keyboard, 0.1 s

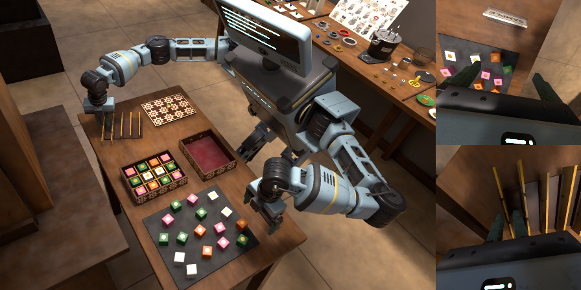R -372 938 922, 0 100 0, 99 0 16, 21. L 217 824 469, 0 100 1, 55 1 -83, 110. Base. Camera 968, 8 74 67, 99 -11 0

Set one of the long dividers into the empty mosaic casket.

R> f1 x21
